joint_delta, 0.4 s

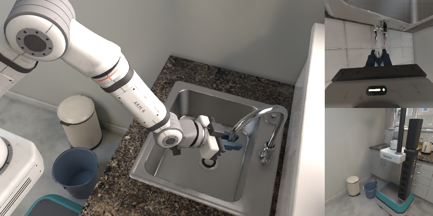R joints 64 43 109 -14 -33 7, 391 -620 961, 49 -72 -48, 83 56 0, 20. Torso joints 540. Camera -120 -634 1673, 58 27 -77, 41 -91 -1

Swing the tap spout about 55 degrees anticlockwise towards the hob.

R549519462370498574515
